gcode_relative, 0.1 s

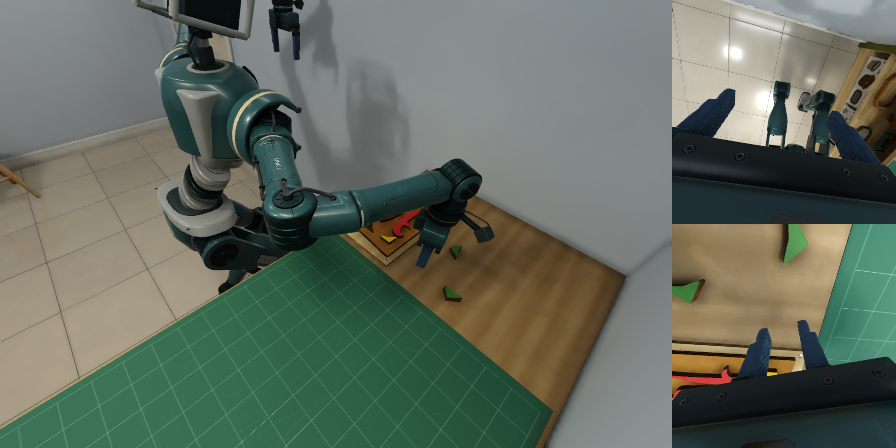R 165 -632 61, -4 3 -100, -94 -33 3, 33. L 394 185 269, 0 0 -100, 0 -100 0, 110. Base. Camera -291 -803 578, 50 51 -70, 73 -68 4

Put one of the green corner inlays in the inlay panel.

T1 G91 G1 X-2.0 Y-23.2 Z-2.1 A-0.5 B-0.6 C-5.0 S33.2
